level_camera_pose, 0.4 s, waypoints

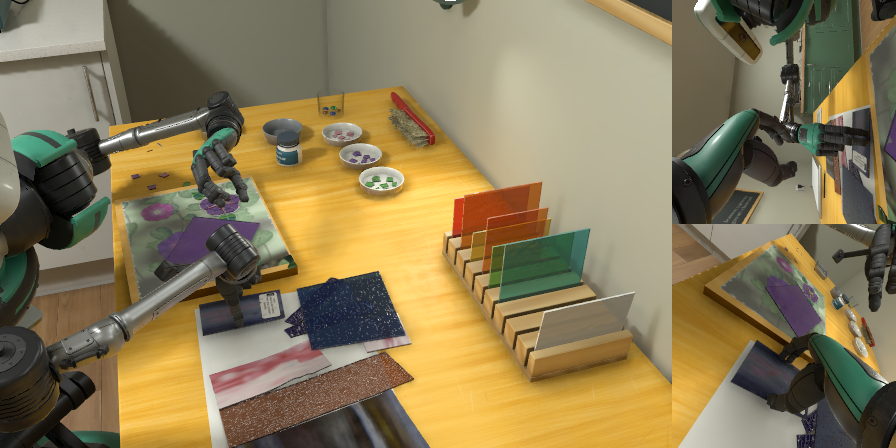R -188 794 903, 6 100 3, -23 -1 97, 59, tips 15 10 125, 24 83 126, 6 85 125, -10 42 56, -22 41 51. L -192 643 1015, 53 46 -71, 59 41 70, 34, tips 15 -23 124, 24 -71 125, 6 -71 125, -10 -40 66, -21 -39 59. Camera 816, -1 57 82, 100 2 0
R453698476506600503477499597059t500500500i500500500m500500500r500500500l500500500 L452661504553546429559541570034t500500500i500500500m500500500r500500500l500500500

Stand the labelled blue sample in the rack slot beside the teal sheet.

R454695476522597509467498594044t501510500i499496500m500494500 Li499501500
